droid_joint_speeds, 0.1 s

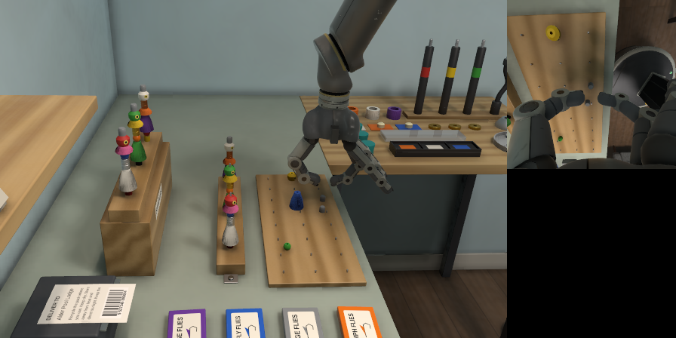R joints -31 41 -50 123 40 46 97, 490 -90 42, 0 0 -100, -96 -27 0, 20, tips 0 -23 158, 30 124 157, 0 20 159, -30 124 158. Torso joints 734. Camera 370 827 538, 26 -85 -45, -95 -30 2

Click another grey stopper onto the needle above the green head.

[0.13, 0.13, 0.17, -0.01, 0.23, -0.14, -0.11, 0.93, 0.000, 0.057, -0.025, 0.000, -0.053, 0.034, 0.000, -0.077, -0.038, 0.000, -0.037, 0.036, 0.000]
